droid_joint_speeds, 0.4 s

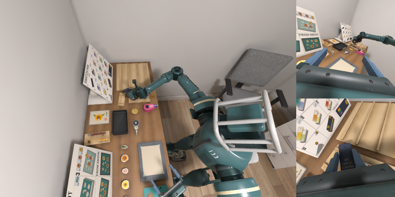R joints 80 76 -88 106 -142 82 93, 499 -517 78, 42 -60 -68, -83 -56 -2, 41. L joints 0 14 10 142 -98 73 -26, 361 104 186, 46 -89 -7, -88 -46 9, 110. Torso joints 297. Base. Camera 501 166 1004, -13 -54 -83, -99 13 7

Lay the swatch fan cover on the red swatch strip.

[-0.14, 0.75, 0.00, 0.35, 0.31, -1.32, -1.26, 0.71, 0.00, 0.00, 0.00, 0.00, 0.00, 0.00, 0.00, 0.00, 0.000, 0.000, 0.000, 0.000]
